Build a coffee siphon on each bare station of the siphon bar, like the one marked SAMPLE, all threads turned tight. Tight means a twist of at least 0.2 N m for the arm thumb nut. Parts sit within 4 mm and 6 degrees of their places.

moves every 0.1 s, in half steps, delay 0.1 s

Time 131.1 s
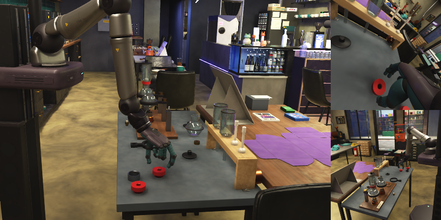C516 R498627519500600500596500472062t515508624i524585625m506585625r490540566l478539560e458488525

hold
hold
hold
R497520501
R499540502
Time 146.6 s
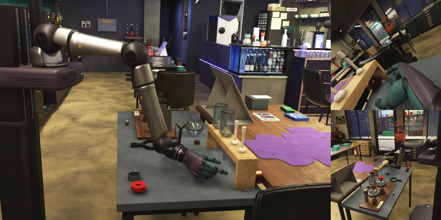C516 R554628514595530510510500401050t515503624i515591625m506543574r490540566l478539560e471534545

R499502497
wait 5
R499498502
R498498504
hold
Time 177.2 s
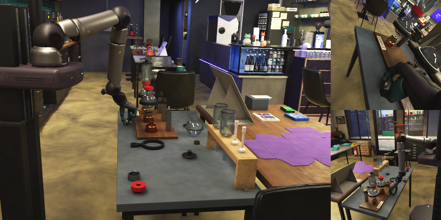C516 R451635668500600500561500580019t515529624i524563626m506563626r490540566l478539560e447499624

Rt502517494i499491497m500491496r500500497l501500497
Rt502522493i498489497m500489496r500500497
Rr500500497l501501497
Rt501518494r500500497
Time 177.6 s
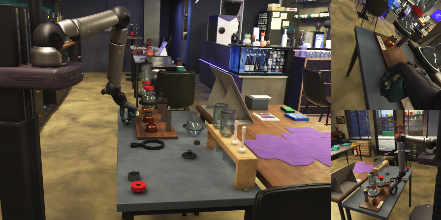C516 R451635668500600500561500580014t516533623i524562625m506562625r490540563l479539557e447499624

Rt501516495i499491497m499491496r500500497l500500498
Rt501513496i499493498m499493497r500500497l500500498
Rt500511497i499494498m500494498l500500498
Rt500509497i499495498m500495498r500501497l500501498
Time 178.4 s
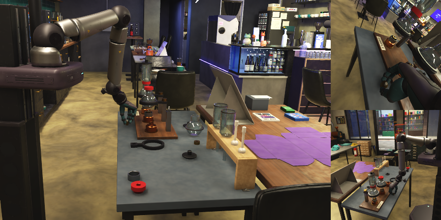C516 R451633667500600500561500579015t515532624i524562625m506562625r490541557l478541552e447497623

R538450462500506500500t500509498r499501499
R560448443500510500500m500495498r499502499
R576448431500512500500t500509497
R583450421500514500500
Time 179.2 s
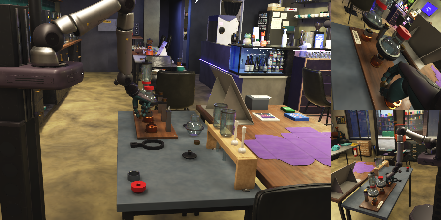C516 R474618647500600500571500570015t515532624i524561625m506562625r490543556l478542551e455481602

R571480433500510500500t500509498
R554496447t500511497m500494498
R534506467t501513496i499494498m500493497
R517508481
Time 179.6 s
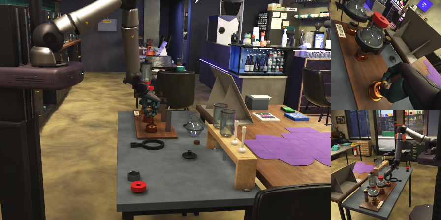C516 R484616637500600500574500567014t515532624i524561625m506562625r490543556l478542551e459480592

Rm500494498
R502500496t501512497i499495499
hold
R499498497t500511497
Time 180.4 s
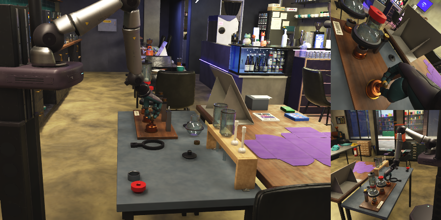C516 R485617636500600500574500567015t515532624i524562625m506562625r490543556l478542551e460481591

Rt500506499r500500501
Rt500508498
R498500499t501511497i500496498m500495498
R498506499t501510497
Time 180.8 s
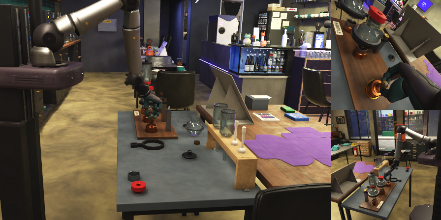C516 R485617636500600500574500567015t515532624i524561625m506562625r490543556l478542551e460481591

R496512498t500509497i499496499r500500499
R496516498t500510497
R496516498t500511497i499495499m500494498
R498516499
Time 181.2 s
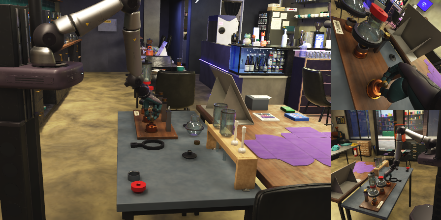C516 R485619636500600500574500567015t515532624i524561625m506562625r490543556l478542551e461483591

R498514499
R498512499t501510497
R498510499t500507498i499497499m500496498
Rt500503500i500499500m500499500
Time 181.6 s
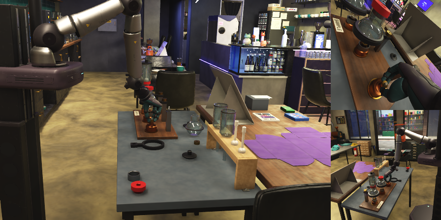C516 R485622636500600500574500567015t515532624i524561625m506562625r490543556l478542551e462485592

R499502497t500499500i500501500m500501500
Rt500497500i500503500m500503500
Rt500495500i500505500m500505500
Rt500494500i500507500m500506500r500498504l501498502
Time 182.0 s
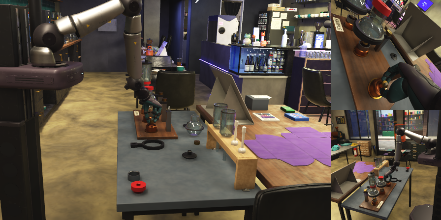C516 R485622636500600500574500567021t515529624i524564625m506565625r490543556l478542551e462486592

Rt500496500i500505500r500499504l500499503
Rm500502500r500498507l501498505
Rl500499503
Rr500500503
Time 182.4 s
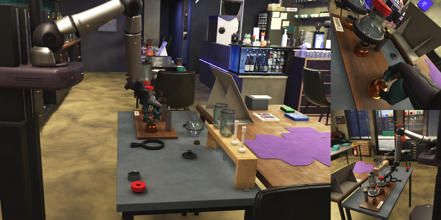C516 R485622636500600500574500567030t515525624i524569625m506569625r490540563l478539556e462486592

Rr500500502l500500502
Rr500500502
Rr500500502
Rl501500502
Rr500500501
R496490498t500487500i500512500m500512500
R496474498t500486500i500513500m500513500
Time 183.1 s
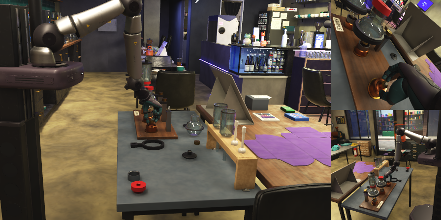C516 R485622636500600500574500567035t515522624i524572625m506572625r490540566l479539559e462486592

R497452492500502500500
R496432483500506500500i500504500m500504500
R494432454500514500500
R492450414500522500500
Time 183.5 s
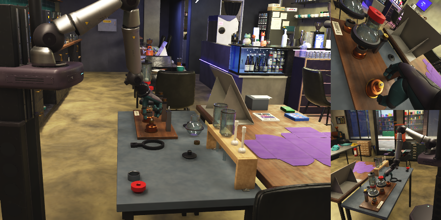C516 R485613634500600500576500565057t515511624i524582625m506582625r490540566l479539559e458477590

R489478380500528500500
R489496362500534500500
R487506356500536500500e517500422
R487512356500540500500e519506421
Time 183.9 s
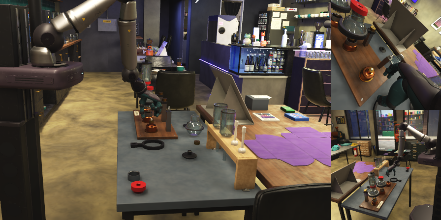C516 R483611613500600500586500550057t515511624i524583625m506583625r490540566l479539559e458473579

R485514356500542500500e519512421
R487516356500542500500e516514428
R487516356500544500500e512516427
R488516357500544500500
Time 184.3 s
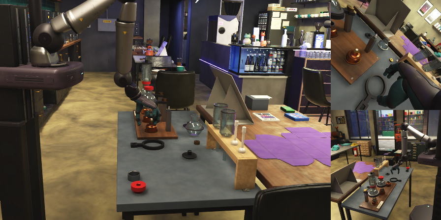C516 R481613590500600500596500528057t515511624i524583625m506583625r490540566l479539559e461475566

R487516356500546500500
R487516356499544502500
R486516358500544500500
R486518358500544500500
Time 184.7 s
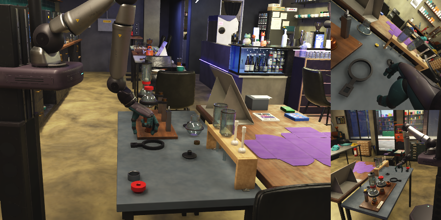C516 R480616566500600501600500503057t515511624i524583625m506583625r490540566l479539559e462478552

R486518358500544500500
R487518356500542500500
R488518357498540499500
R488520359498536499500
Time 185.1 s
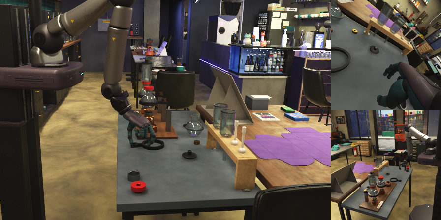C516 R478619542500600501598500478057t515511624i524583625m506583625r490540566l479539559e460481538

R488524364500534500500
R489526366500530500500
R488530383500524500500
R489532410
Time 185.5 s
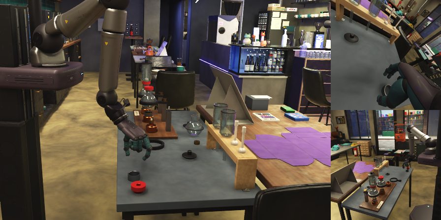C516 R476624520500600501592500461057t515511624i524583625m506583625r490540566l479539559e456485525

R493528442
R497520468
R498510484
hold
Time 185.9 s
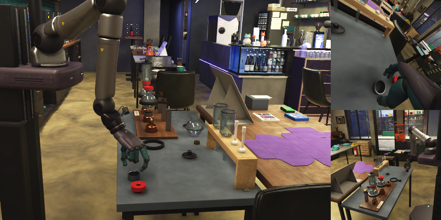C516 R475628512500600501591500459057t515511624i524583625m506583625r490540566l479539559e455489519

R498500499
hold
R497498501500502500500
hold
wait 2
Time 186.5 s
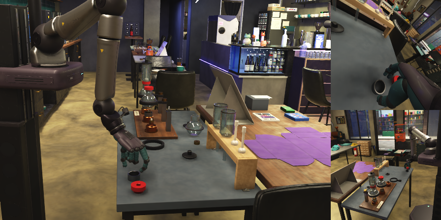C516 R475628512500600501591500458057t515511624i524583625m506583625r490540566l479539559e455489519

hold
hold
R499500502
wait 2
R501520503498500499500
R501542503
R499552502
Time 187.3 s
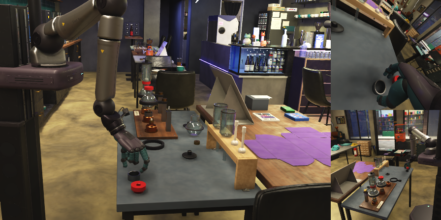C516 R475631513500600500591500458057t515511624i524583625m506583625r490540566l479539559e456492520

R498546499
R498528499
hold
hold
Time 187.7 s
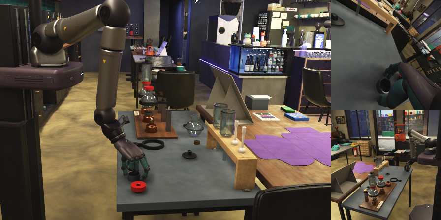C516 R475637512500600500591500458057t515511624i524583625m506583625r490540566l479539559e458498519

Rt500502500i500499500
Ri500498500m500499500
Ri500499500
Rt501507500i499497500m500497500r500500499
Rt500502500i500498500r500499500
Rt501507500i500496500m500496500r500500499
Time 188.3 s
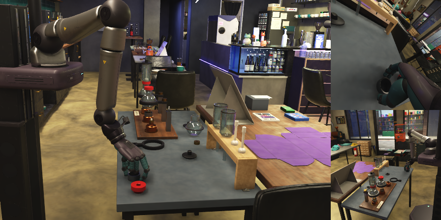C516 R475637513500600500591500458049t515516624i524580625m506580625r490540566l479539559e458498519

Rt500504500i500495500m500495500r500500501
Ri500495500m500495500
Rt499500500i500499500m500499500r500500501
Rt500508499i500496500m500496499r500500498l500500499
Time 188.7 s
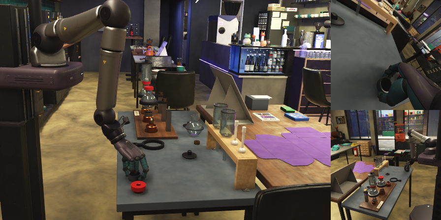C516 R475637513500600500591500458042t515519624i524575625m506576625r490540567l479539559e458498519

Rt501517497i499492499m500493498r500500497l500500497
Rt502522495i499490498m500489497r500500497
Rt502518496m500490497r500500497l501501497
Rt501517496i499490498m500489497r500500497
Rt501514497i499492499m500492498r500500497l501501498
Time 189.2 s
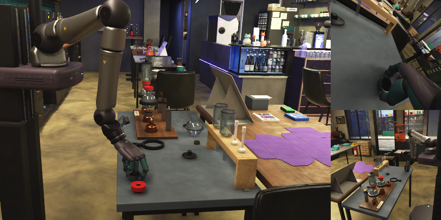C516 R475637513500600500591500458037t515522624i524573625m506575625r490540562l479540556e458498519

Rt501512498i499494499m500493499r500500497l500500498
Rt501511498i499495499m500494499l500500498
Rt501509498m500495499r500501497l500500498
Rt501507499i500496499l500501498
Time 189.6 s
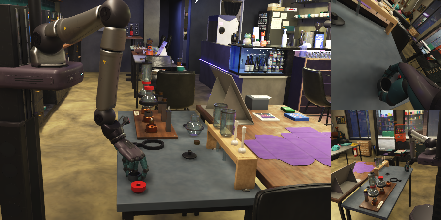C516 R475637513500600500591500458038t515521624i524574625m507575625r490540559l479540553e458498519

R497492501t500506499i500497499m500496499
R497480501500498500500i500497500r499502499
R500468515500496500500t500508499
R502460540500490500500t501509499i499496500m500495499
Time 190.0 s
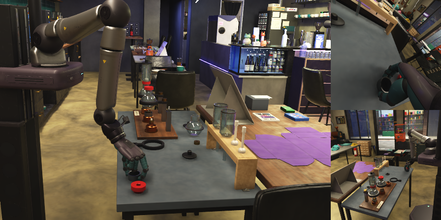C516 R475635513500600500591500459039t515520624i524574625m507575625r490542557l478541552e457496519

R505458574500484500500r500501499
R507462604500478500500t501508499
R509466624500474500500t501507499i500497499m500496499
R509470635500470500500t500505499i500498499m500497499r500499501l500500501
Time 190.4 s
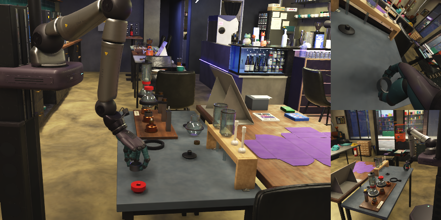C516 R476629525500600500594500467039t515520625i524574626m507575625r490543556l478541551e460490528

R507474638500466500500r500499502l500499502
R508474637500464500500r500499502
R510476637500462500500t501509499i499496500m499496499
R510476637500460500500t501511498i499495500m499494499r500501499l501501499
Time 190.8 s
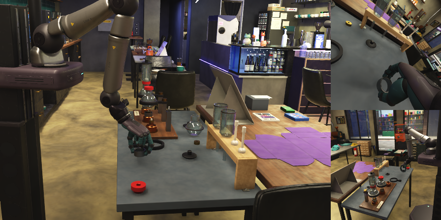C516 R478625547500600500599500486039t515520624i524574625m507575625r490542559l478541553e464486543

R509476639500460500500t501512498r500501498e507478579
R507476638500458500500t501510498l500501498e503476578
R508474637502458501500t500509499i500496499m500496499
R510474637503458499500t500507499i500497499
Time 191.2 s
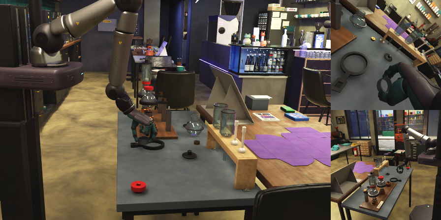C516 R480621570500600499600500509038t515521624i524574626m506574625r490543557l478542552e465482556

R510476637503460499500t500506499m501497499l501500501
R510476637501460498500t500505499i500498500r500500501l501499502
R509476635500462500500r500499502
R508476637500462500500t500507499
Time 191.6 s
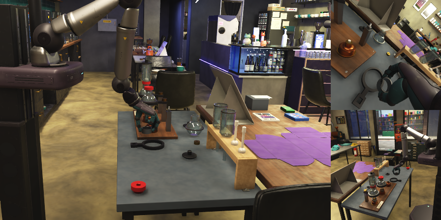C516 R482617593500600500595500532039t515520624i524574625m507575625r490542558l479541553e463478570

R508476637500466500500i499497499
R508478637500468500500
R509482635501470498500t501507499m499496499r500501499
R509486629503474499500t501508499l500500499
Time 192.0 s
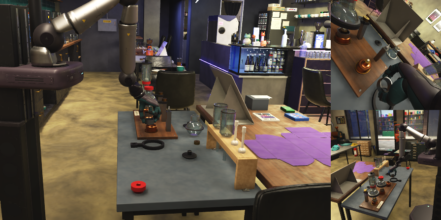C516 R484613616500600499586500550039t515520624i524574625m507575625r490542559l479541553e459476583

R507496612503480499500t501510499i500496500m500495499r500501498l500501499
R504506585502488501500t501510498l500501499
R502512555500494500500l500501499
R501510529t501508498
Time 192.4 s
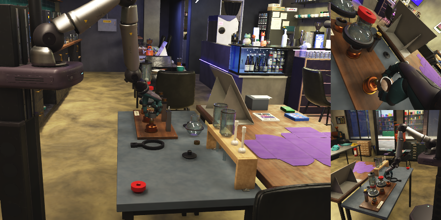C516 R485613635500600500580500559038t515521624i524574626m506575625r490543557l478542552e457477593

Rt501506499i499497499m500496499
R499500502l501499501
R498498499r500500501
Rt500509499i500496500m500495499
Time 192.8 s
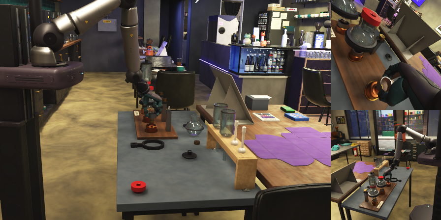C516 R486614637500600500580500560039t516520624i524574625m506575625r490543557l478541552e457478594

Rt500511498i500495499m500494498r500500499l500500499
hold
Rt500510498l500501499
Rt501509498m500495499
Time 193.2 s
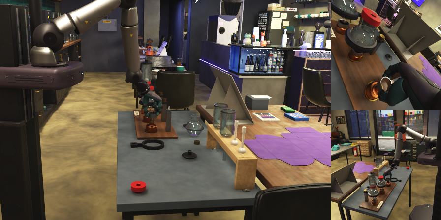C516 R486614637500600500580500560038t515521624i524573625m507574625r490543556l478541551e457478595

Ri499496500
hold
Rt501511499
hold
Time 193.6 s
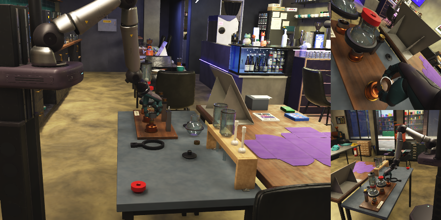C516 R486614637500600500580500560038t515521624i524573625m507575625r490543556l478542551e457478594

R497498497
Rt500508498m500496499
Rt500506498i500497499
Rt500504499i500498499m500497499r500500501l500499501
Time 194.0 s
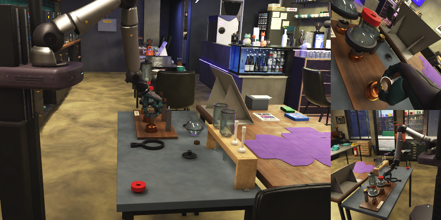C516 R485614637500600500580500560038t515521624i524574626m507575625r490543556l478542551e457478594

R499498497r500499502l500499502
Rt501509499i499496500m499495499
Rt501514498i499494500m499493499
Rt501515497i499493499r499501499l501500499
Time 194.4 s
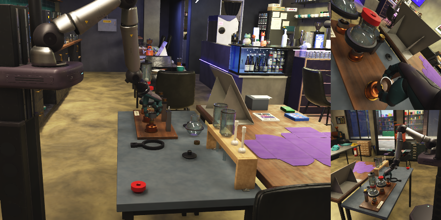C516 R486614637501600500580500560038t515521624i524573625m506574625r490542558l478541553e457478594

R495506498t501513498i499494499
R493512495t501510498i499495499m500495498r500501498l500501498
R493520495t501507499i500497499m501496499l500501499
R497522497t500505499i500498499m501497499r500500501l500500501
